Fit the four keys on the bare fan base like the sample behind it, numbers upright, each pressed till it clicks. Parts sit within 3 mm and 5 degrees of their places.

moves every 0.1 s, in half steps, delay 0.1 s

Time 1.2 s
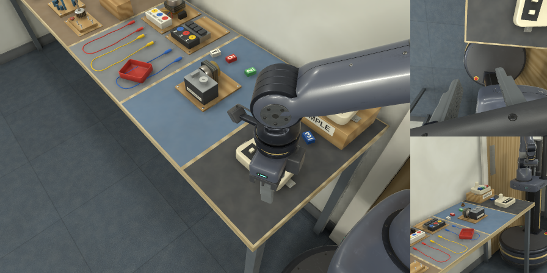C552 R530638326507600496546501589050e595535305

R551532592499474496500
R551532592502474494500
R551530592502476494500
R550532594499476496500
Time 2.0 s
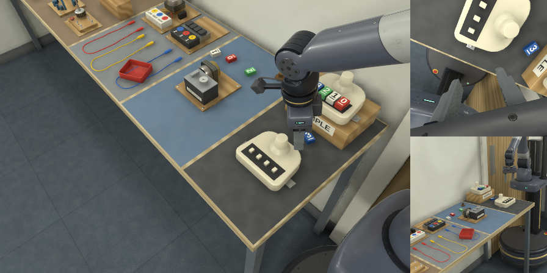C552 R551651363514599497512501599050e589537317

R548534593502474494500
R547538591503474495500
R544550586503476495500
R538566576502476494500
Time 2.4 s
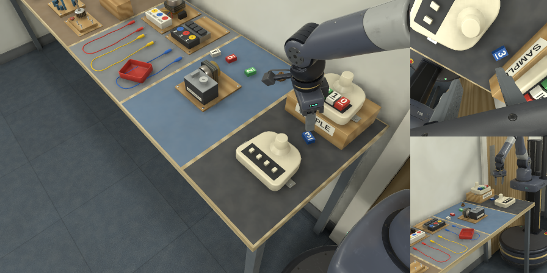C552 R563661384518598501492501600050e585543334

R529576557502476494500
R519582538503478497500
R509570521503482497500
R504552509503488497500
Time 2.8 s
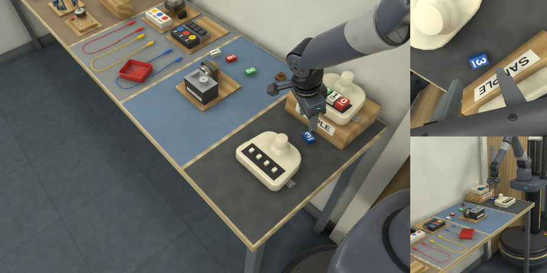C552 R568677393521598504476501597050e580551347

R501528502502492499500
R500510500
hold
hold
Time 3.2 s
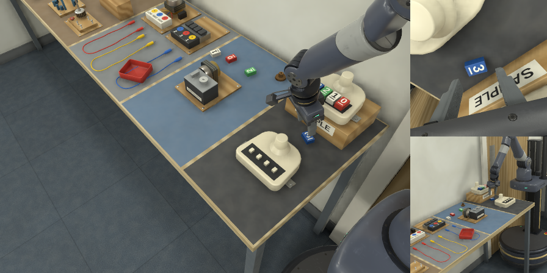C552 R568681394522597506472500596050e578553350

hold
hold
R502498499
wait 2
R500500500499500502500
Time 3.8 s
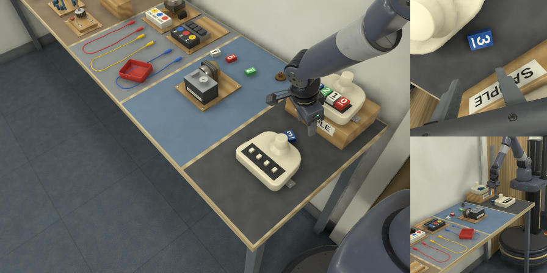C552 R568681394522597506472500596050e578553349

R489502501497502510500
R477508502495504517500
R466514504494506521500
R462520504493506525500
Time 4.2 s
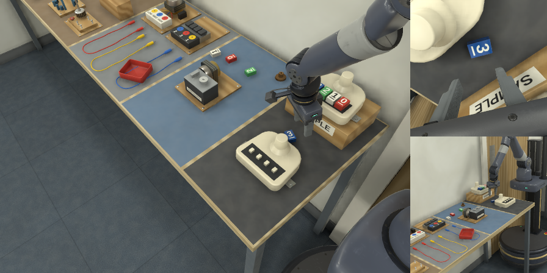C552 R563683394511599503475500597050e579554351

R467526506494504521500
R481530503496504514500
R489534501498502508500
R498536499
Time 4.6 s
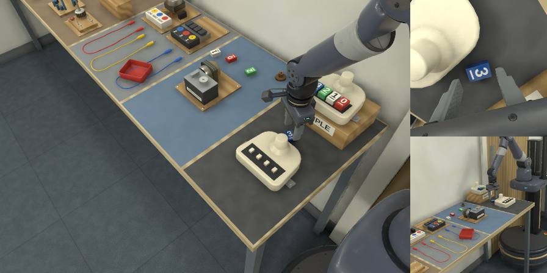C552 R558688395501600500478500598050e578557355

R500530500
R501520498
hold
hold
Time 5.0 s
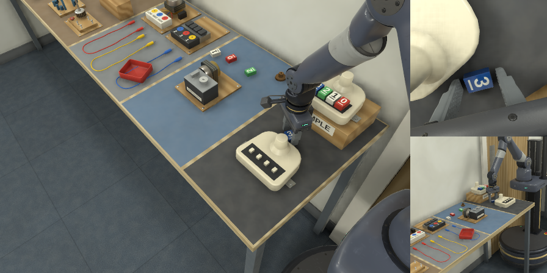C552 R558694395500600500478500597050e576561359

R502498499500500500460
R502500499500500500460
R502500501500500500460
R500498500
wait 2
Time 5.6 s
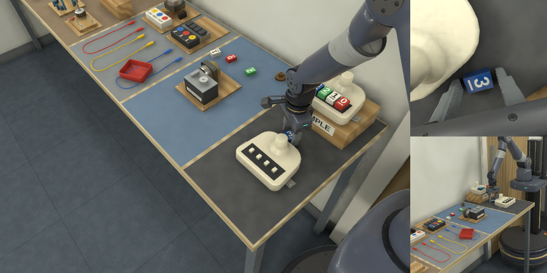C552 R558694395500600500478500597046e576561359

R502500499500500500460
hold
hold
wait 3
R501476498
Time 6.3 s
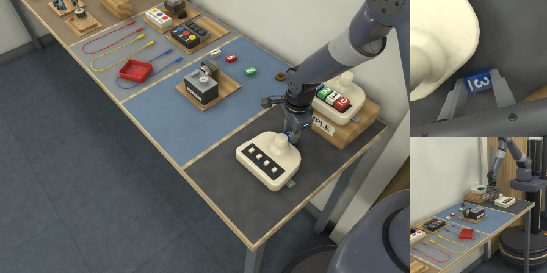C552 R558694395500600500478500597035e576561359

R501450498500504500500
R499422498500522500500
R497406497500542500500
R486404490500554500500
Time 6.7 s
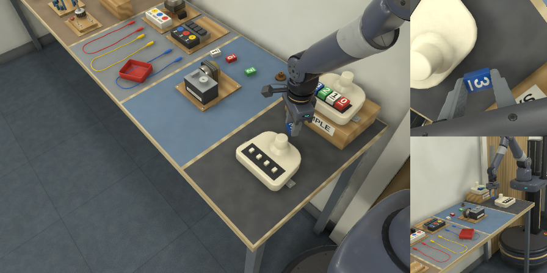C552 R557679395500600500494500600035e581552350

R472418482500554500500
R457438476500552500500
R446456469500548500500
R439474465500546500500
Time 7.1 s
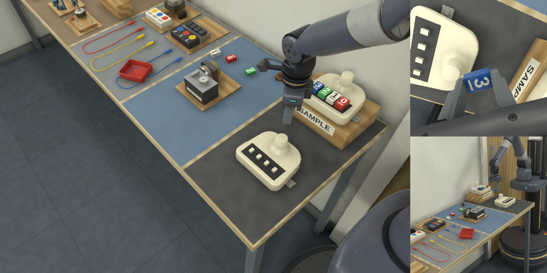C552 R549665390500600500532500595035e581546339

R437488463499546502500
R437500465499546502500
R437508465498546501500
R443516466498542499500
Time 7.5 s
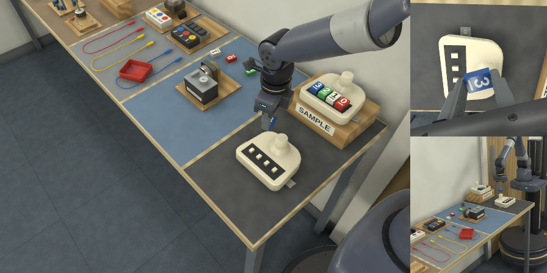C552 R534664383500600500562500578035e575547336

R452522471500538500500
R468528481501532502500
R486528492499522502500
R497516497499512502500
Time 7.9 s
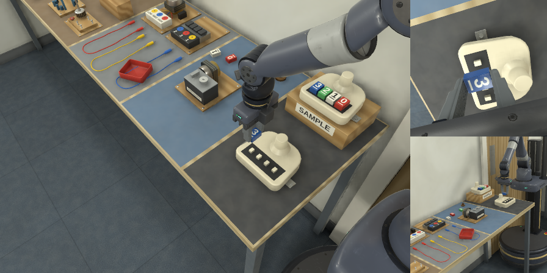C552 R527670379500600500579500561035e569550337

hold
R502498499500500500500
hold
hold
R504522501500498500500
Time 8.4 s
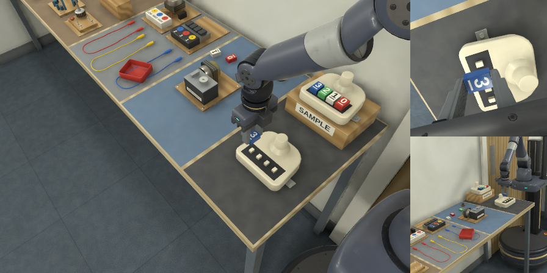C552 R526671378500600500580500560035e568550338

R503544503500496500500
R503546503
R502538501
R502528499
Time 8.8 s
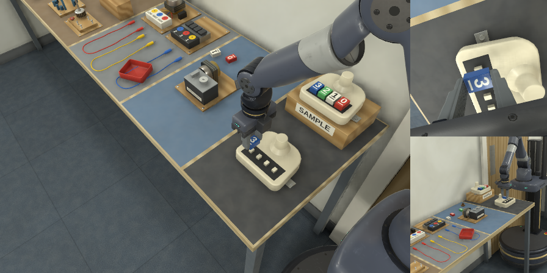C552 R527678379500600500579500561035e565554341

R502522499
R502516501
R500512500
R500510500
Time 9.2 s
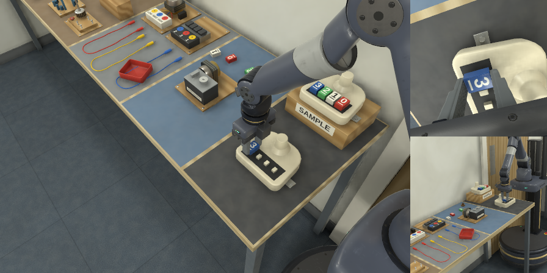C552 R527684379500600500579500561035e563557343

R502512501
R502516501502500501500
R502516501
R502518501
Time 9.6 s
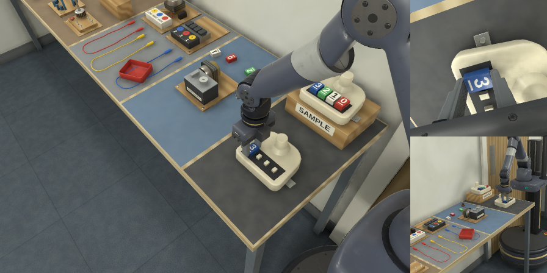C552 R527685379500600500579500562035e562557344

hold
R502514501
R502506501
R502502501
R502496501
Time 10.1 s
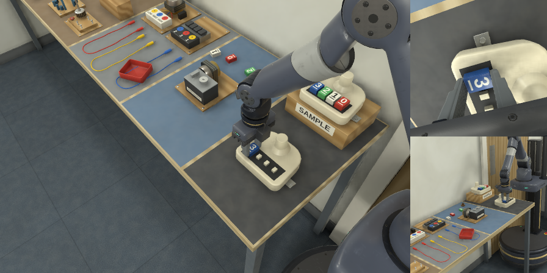C552 R527685379500600500579500561035e562557344

hold
hold
R502498501500500500500
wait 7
R502498501500500500515
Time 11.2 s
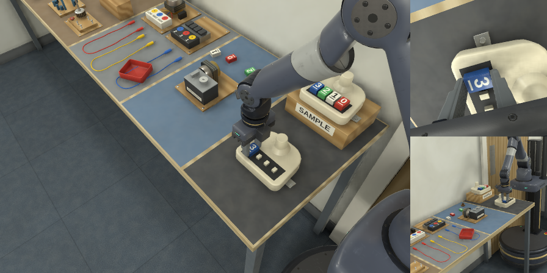C552 R527685379500600500579500561035e562557344

hold
hold
R502500499
hold
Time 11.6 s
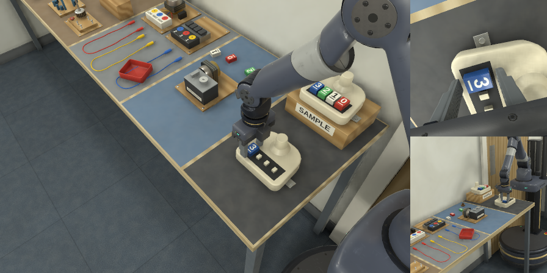C552 R527685379500600500579500561050e562557344

hold
R502496499
R502478499
R499456502
R496436507
R490422514
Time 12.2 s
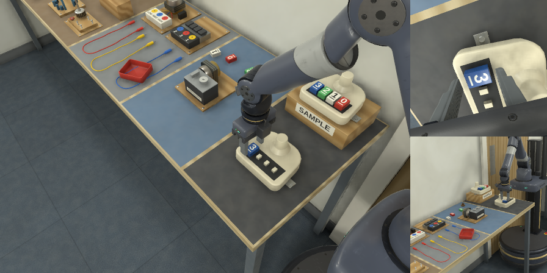C552 R526679379500600500579500561050e566553341

R478424529
R466436543
R460458550
R460474550
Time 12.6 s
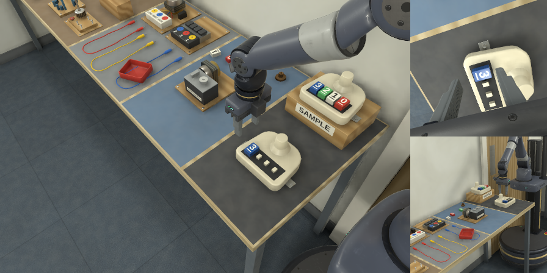C552 R521664387500600500579500561050e567552340

R469488541
R478494529
R490498514
hold
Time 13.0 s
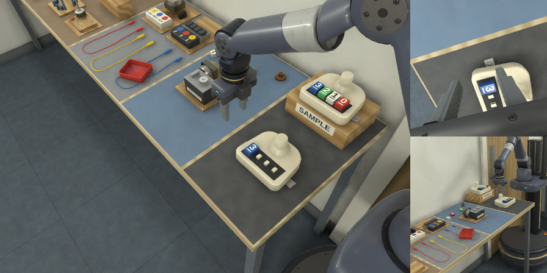C552 R514662395500600500579500561050e564556344

hold
hold
hold
B500501498
B498505494
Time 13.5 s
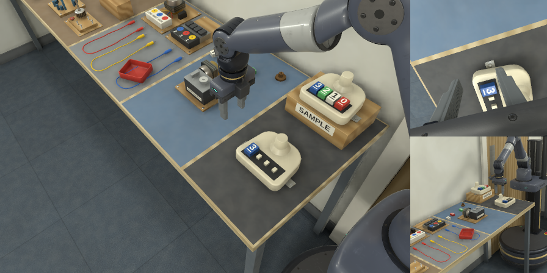C552 R514662395500600500579500561050e564556344

B496510487
B493516480
B491521473
B489526467
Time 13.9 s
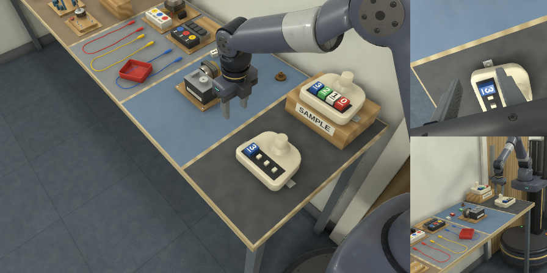C552 R516662395500600500581500558050e564556342

B488532461
B486537455
B485541449
B483545442
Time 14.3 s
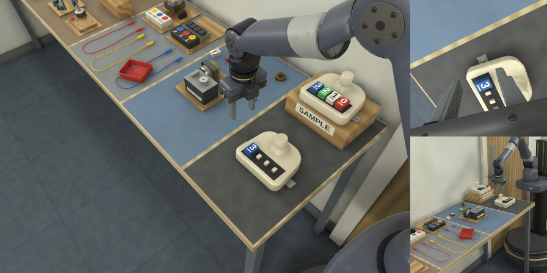C552 R522662393500600500588500547050e562556333

B482549438
B481552435
B480557429
B479559425
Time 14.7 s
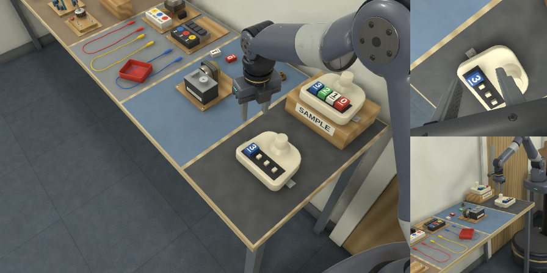C552 R531662389500600500596500529050e558556323

B479562422
B478564421
B478565419
B477567416
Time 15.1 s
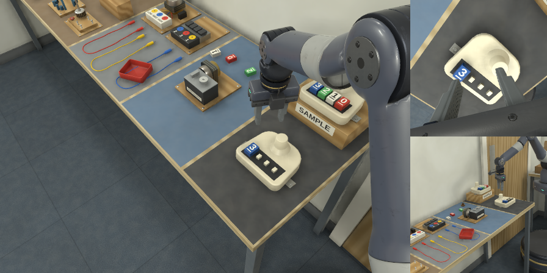C552 R540662383500600500600500506050e551556312

B477568415
B477568415
B477568416
B477566417
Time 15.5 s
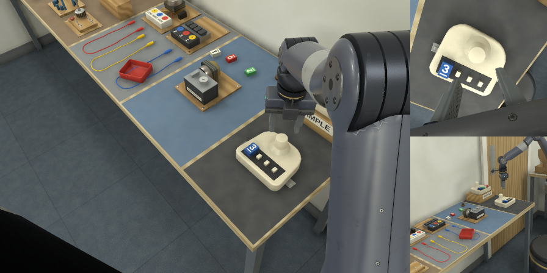C552 R548662374500600500598500480050e540556302

B477567416
B478565419
B478562423
B479560425
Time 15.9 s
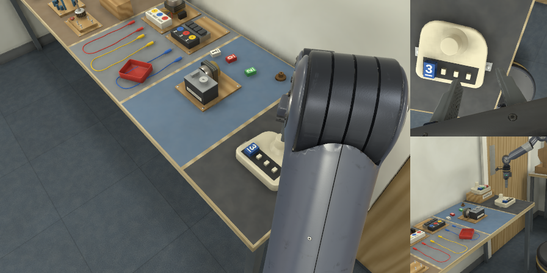C552 R552662365500600500591500459050e531556297

B480556429
B481554432
B482549438
B483546442
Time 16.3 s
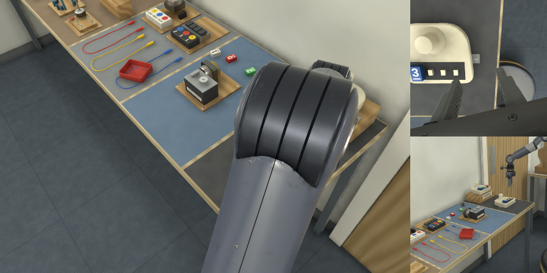C552 R555662354500600500579500439050e517556293

B484542447
B486538453
B488532460
B489527465
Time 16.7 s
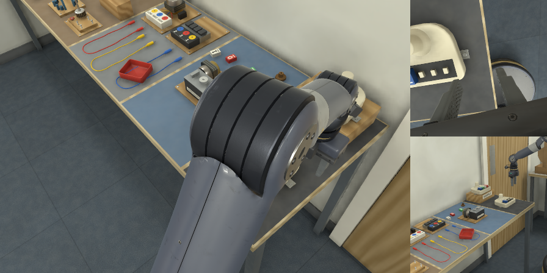C552 R555662347500600500569500427050e509556292

B491522471
B493517478
B495511485
B498506492
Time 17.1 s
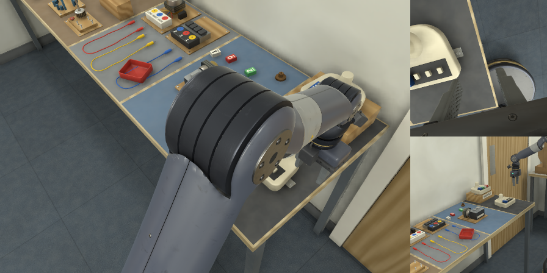C552 R555662343500600500563500422050e505556292

B500503498
B502507501
B503514501
B506523500
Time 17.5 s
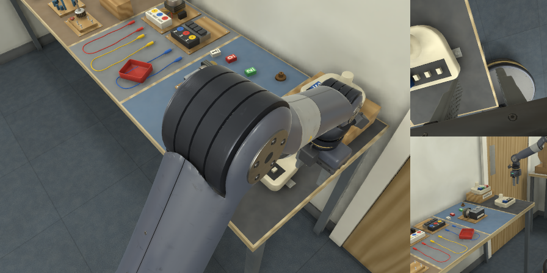C552 R555662343500600500562500421050e505556293

B507530500
B509537500
B511544500
B512549500
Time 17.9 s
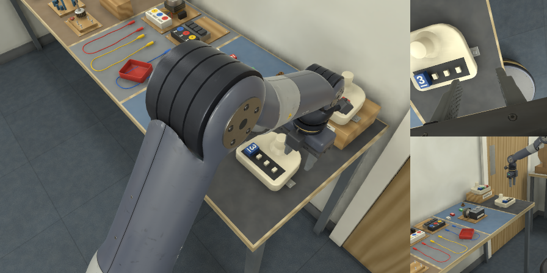C552 R549662357500600500562500422050e497556310

B513554500
B515559500
B516563500
B516566500
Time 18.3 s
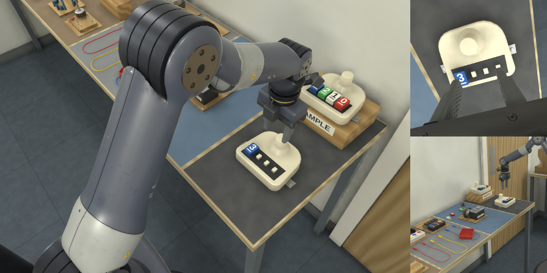C552 R538662380500600500562500422050e486556333

B516568500
B517570500
B518570501
B517569501
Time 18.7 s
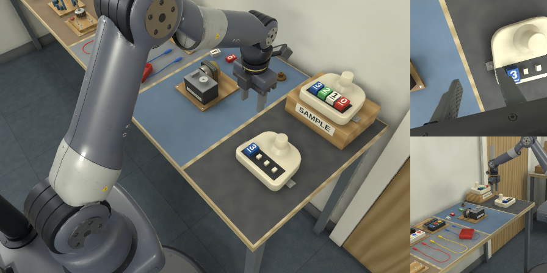C552 R525662407500600500562500422050e473556361

B517568500
B516566500
B515561500
B514557500
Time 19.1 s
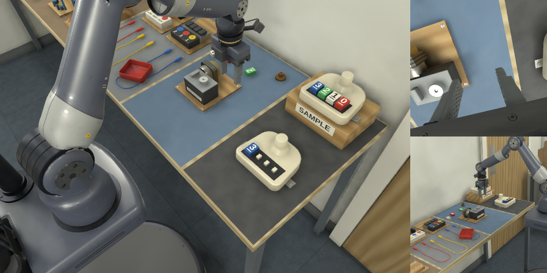C552 R512662435500600500562500422050e461556388

B513554500
B512548500
B510542500
B509536500
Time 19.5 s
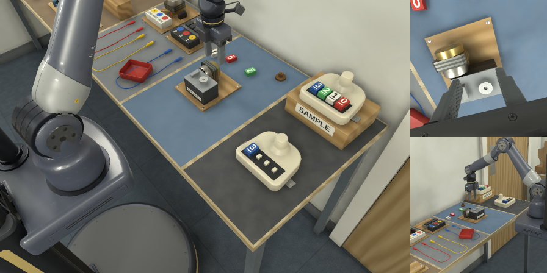C552 R503662456500600500562500422050e452556407

B507529500
B505521500
B503513500
B502505500
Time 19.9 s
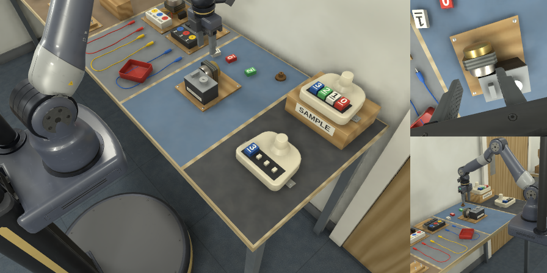C552 R498662467500600500562500422050e447556417

hold
hold
hold
hold
